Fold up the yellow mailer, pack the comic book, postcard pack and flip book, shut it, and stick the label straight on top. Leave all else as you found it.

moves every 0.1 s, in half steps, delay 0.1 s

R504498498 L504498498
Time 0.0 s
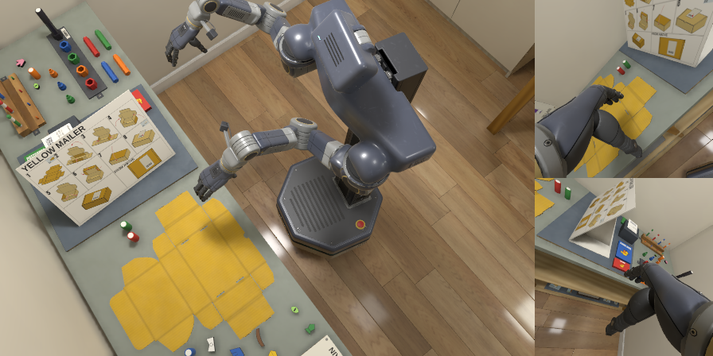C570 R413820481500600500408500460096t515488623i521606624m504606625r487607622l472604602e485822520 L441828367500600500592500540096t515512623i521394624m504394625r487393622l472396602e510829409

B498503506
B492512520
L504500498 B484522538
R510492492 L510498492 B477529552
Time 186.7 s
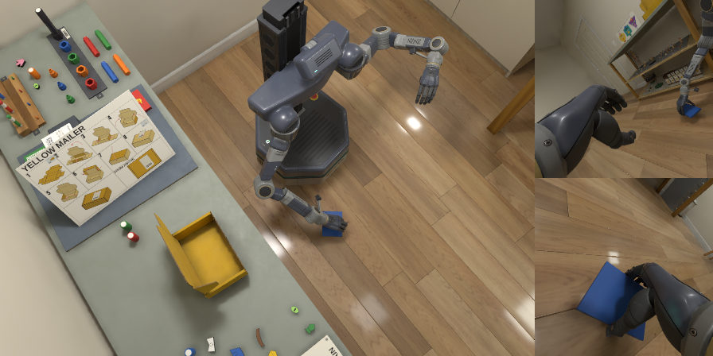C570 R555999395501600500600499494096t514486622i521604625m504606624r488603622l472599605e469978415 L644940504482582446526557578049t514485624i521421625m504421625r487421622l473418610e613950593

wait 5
R500500502
hold
hold
hold
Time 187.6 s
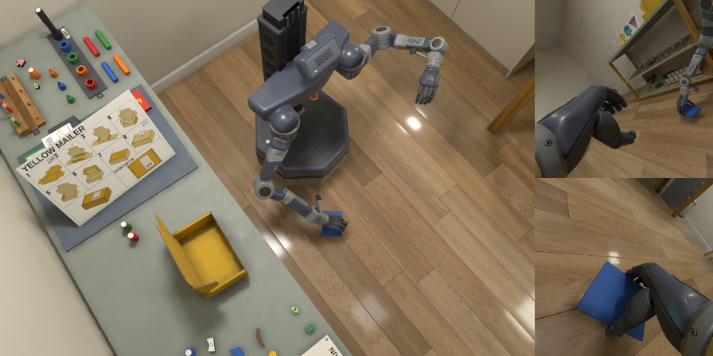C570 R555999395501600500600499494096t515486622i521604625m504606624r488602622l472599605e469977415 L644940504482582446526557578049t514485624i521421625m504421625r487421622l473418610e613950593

R506490502
R516478508500498500500
R534462517500494500500
R546446525500494500500t499512503
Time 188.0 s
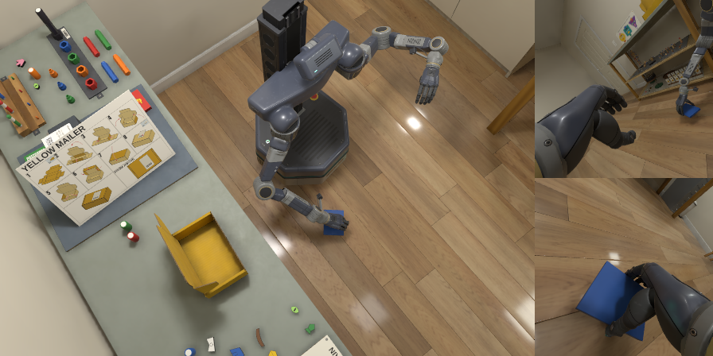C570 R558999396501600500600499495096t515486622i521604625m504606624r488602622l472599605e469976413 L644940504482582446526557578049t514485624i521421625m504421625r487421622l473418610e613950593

R557432533500492500500
R561426537500492498500
R563422537500492498500e528480476
R563422539500492500500e534482477
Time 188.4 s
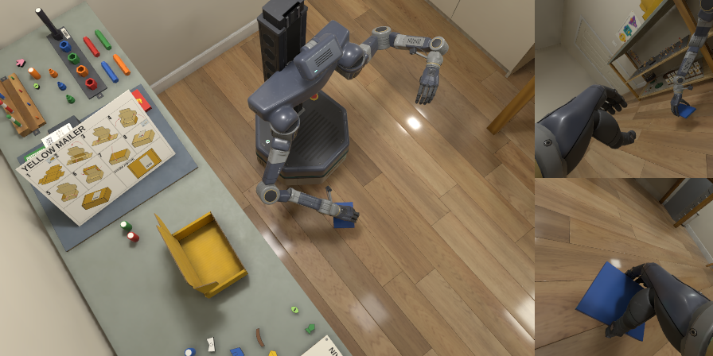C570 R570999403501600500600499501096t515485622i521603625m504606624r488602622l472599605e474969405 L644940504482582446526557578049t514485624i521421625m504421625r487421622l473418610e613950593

R561422539500492500500e538484479
R561422539500492500500
R559420539500492500500
R559420539500492500500
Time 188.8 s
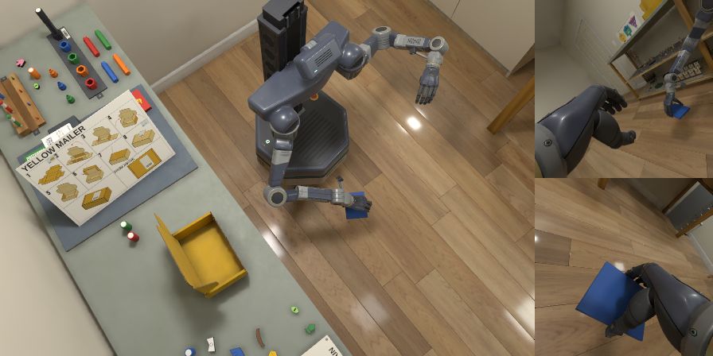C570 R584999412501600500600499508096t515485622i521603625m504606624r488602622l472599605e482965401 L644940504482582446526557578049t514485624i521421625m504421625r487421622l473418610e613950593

R559420539502492498500
R557422541502492498500e560470481
R557422541500494500500e564464483
R557420541500494500500e568464487
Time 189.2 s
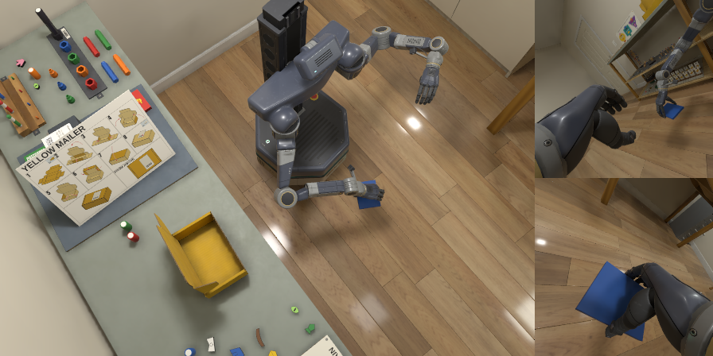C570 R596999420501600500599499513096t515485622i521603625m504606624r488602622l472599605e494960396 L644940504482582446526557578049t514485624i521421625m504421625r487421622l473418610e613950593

R557420541500492498500e568466493
R557420541500492498500e568464497
R555420541500492500500e572458501
R555420541500494500500e570456505
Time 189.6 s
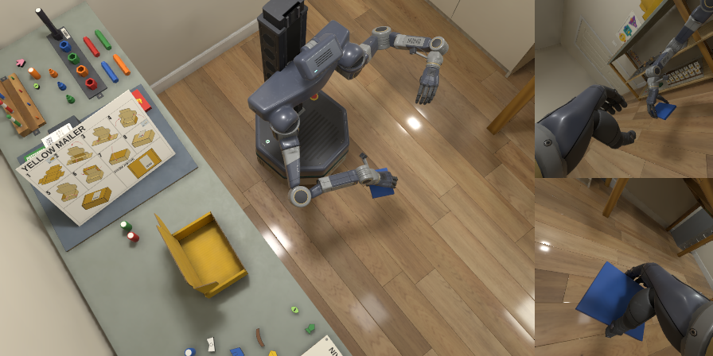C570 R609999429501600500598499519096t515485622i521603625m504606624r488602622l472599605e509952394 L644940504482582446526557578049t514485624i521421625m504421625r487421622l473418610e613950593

R555420541500494498500e568456509
R555420541500492498500e568456515
R555420541500492500500e568458521
R555418541500494500500e564458525
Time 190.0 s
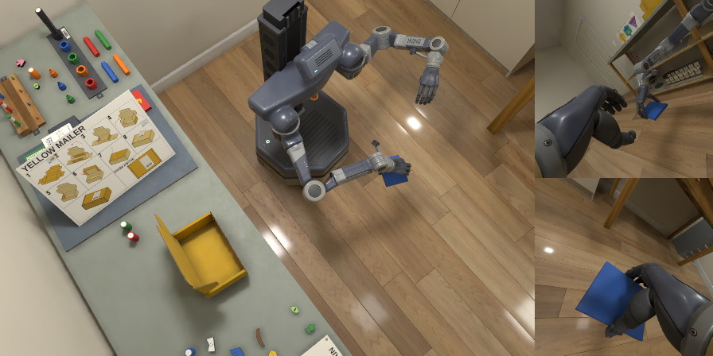C570 R622987438501600500597499524096t515485622i521603625m504606624r488602622l472599605e524942396 L644940504482582446526557578049t514485624i521421625m504421625r487421622l473418610e613950593

R555420541500494498500e566454531
R555420541500494498500e563454535
R555420541500494498500e565456543
R555420541500494498500e561454547
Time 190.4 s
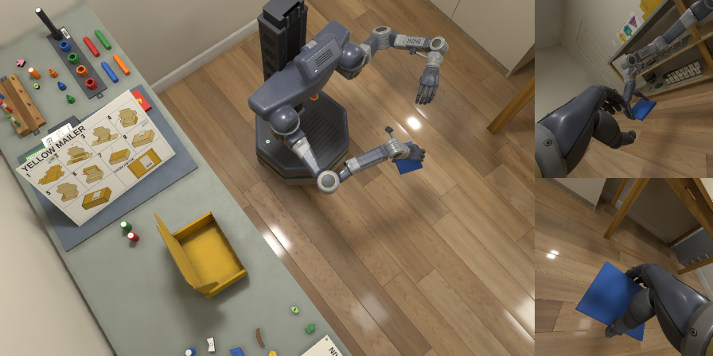C570 R634970447501600500596499529096t515485622i521603625m504606624r488602622l472599605e538932403 L644940504482582446526557578049t514485624i521421625m504421625r487421622l473418610e613950593

R551426537500494500500
R543436533500496500500
R530452524500498498500
R518470514500498498500
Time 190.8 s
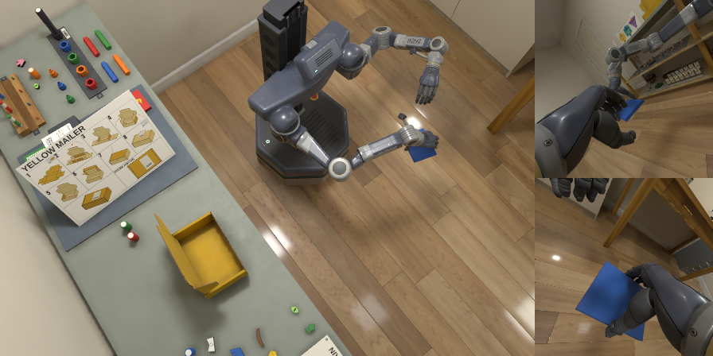C570 R645955455501600500595499533096t515485622i521603625m504606624r488602622l472599605e550923413 L644940504482582446526557578049t514485624i521421625m504421625r487421622l473418610e613950593

R506486506
hold
hold
hold
hold
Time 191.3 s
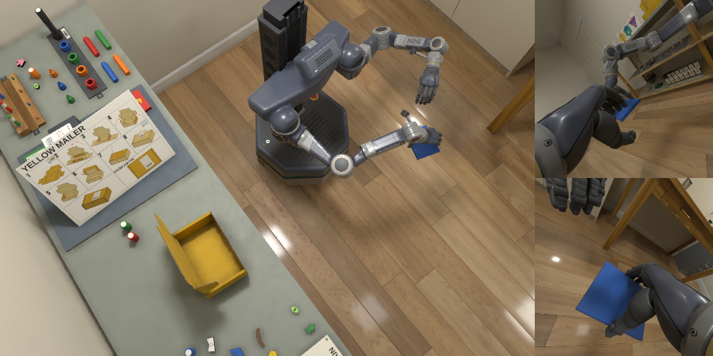C570 R646953456501600500594499533096t515485622i521603625m504606624r488602622l472599605e553921416 L644940504482582446526557578049t514485624i521421625m504421625r487421622l473418610e613950593

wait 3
R496496498
R498490498e500490500 L498492500e500494500
R498484500e502484502 L498486500e500486500
R498478502e502480502 L498478500e500480498
R498472500e502474502 L498474500e502476498
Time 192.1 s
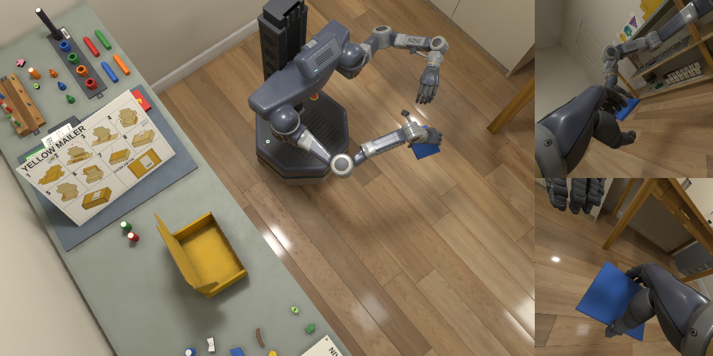C570 R646951456501600500594499533096t515485622i521603625m504606624r488602622l472599605e552920416 L644939504482582445526557578049t514485624i521421625m504421625r487421622l473418610e613949593

R498466500e502468502 L498468500e502470500
R498460500e502464502 L498460500e502464500
R498454500e502460504 L498454500e502458498
R498448500e502456504 L498450500e504456498
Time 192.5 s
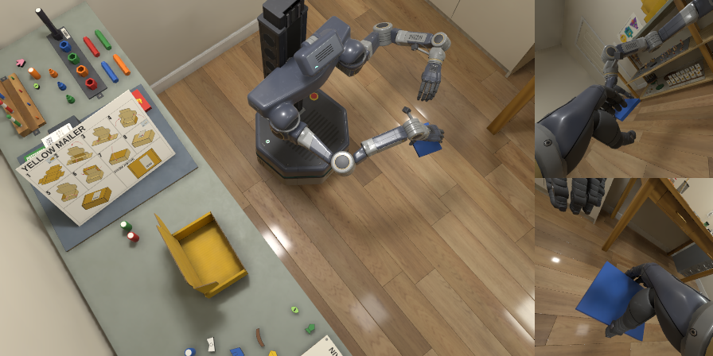C570 R646944456501600500594499533096t515485622i521603625m504606624r488602622l472599605e552913416 L644932504482582445526557578049t514485624i521421625m504421625r487421622l473418610e613942593

R498454500e502458504 L498454500e504458498
R498460500e502462502 L498458500e502462498
R498460500e502462502 L498458500e500462498
R498454500e502458502 L498456500e500458498
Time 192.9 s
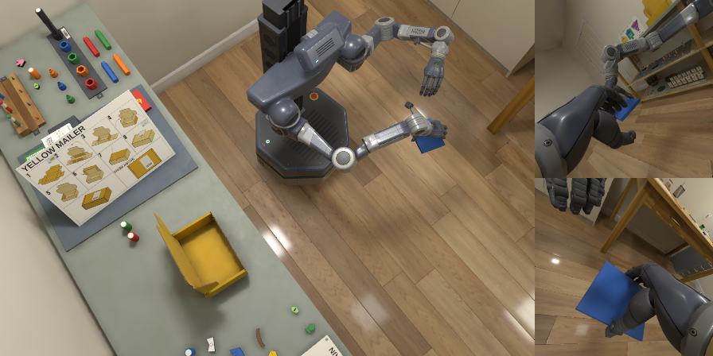C570 R646934456501600500594499533096t515485622i521603625m504606624r488602622l472599605e552904416 L644922504482582446526557578049t514485624i521421625m504421625r487421622l473418610e613933593

R498454500e502456502 L498456500e500456500
R498452500e502456502 L498454500e502456500
R498456500e502458502 L498458500e502460500
R496464500e502464502 L496464500e500466498
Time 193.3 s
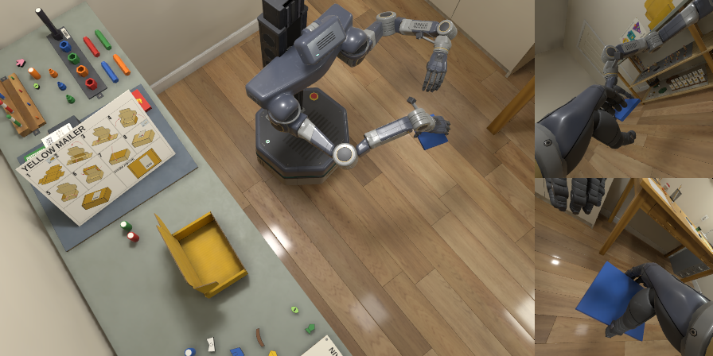C570 R646925456501600500594499533096t515485622i521603625m504606624r488602622l472599605e553894416 L644912504482582446526557578049t514485624i521421625m504421625r487421622l473418610e613923593

R498462500e502464502 L498462500e500464498
R498456500e502460502 L498456500e502458498
R498456500e502458502 L498456500e502456500
R496458500e502460502 L496460500e500460500
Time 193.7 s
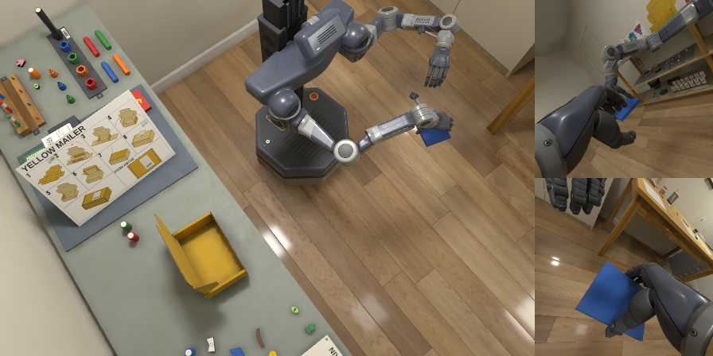C570 R646916456501600500594499533096t515485622i521603625m504606624r488602622l472599605e553886416 L644904504482582446526557578049t514485624i521421625m504421625r487421622l473418610e613915593

R498458498e502460502 L498460500e500462498
R498456500e502458502 L498456500e502458498
R498456500e502458502 L498456500e502458498
R496454500e502458502 L498456500e502458500
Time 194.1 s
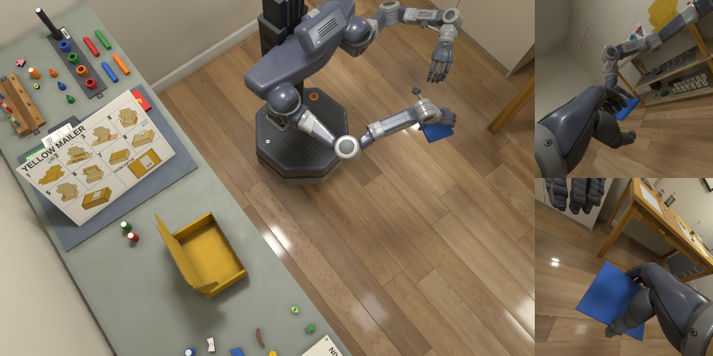C570 R646907456501600500594499533096t515485622i521603625m504606624r488602622l472599605e552877416 L644895504482582446526557578049t514485624i521421625m504421625r487421622l473418610e613906593

R496458500t498513503i501489503e502462502 L498460500e502462500
R498464500e502466502 L498464500e500466498
R498460500e502462502 L498460500e500462498
R498456500e502458502 L496458500e500458498
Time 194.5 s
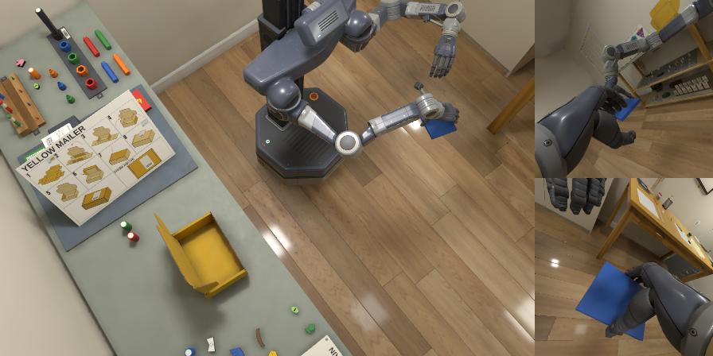C570 R646899456501600500594499533096t514485622i522604625m504606624r488602622l472599605e552868416 L644886504482582445526557578049t514485624i521421625m504421625r487421622l473418610e613897593

R496454500e502456502 L496456500e500456500
R496454500t500513503e502456502 L496454500e502456500
R498456500e502458504 L498456500e502458498
R498456500e502458504 L498456500e502458498
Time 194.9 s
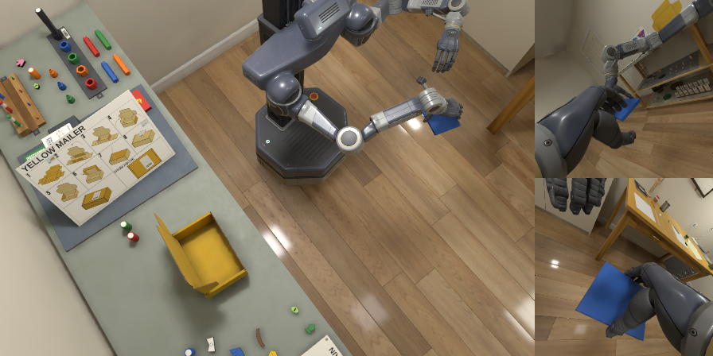C570 R646889456501600500594499533096t514485622i522604625m504606624r488603622l472599605e552859416 L644877504482582446526557578049t514485624i521421625m504421625r487421622l473418610e613888593

R498458500e502460502 L498458500e502460498
R496458500t501513503i499487503e502460502 L496458500e502460498
R496458500e502460502 L496458500e502460498
R496456500e502460502 L498458500e502460498
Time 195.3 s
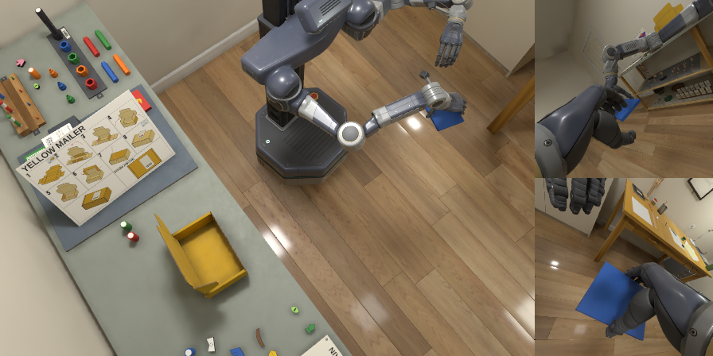C570 R646880456501600500594499533096t514486622i522604625m504606624r488603622l472599605e552850416 L644868504482582446526557578049t514485624i521421625m504421625r487421622l473418610e613879593

R498458500e502460502 L498458500e502460498
R498456500e502460504 L498458500e502458498
R498456500e502458504 L496458500e502458500
R496462500e502464502 L496462500e502462500
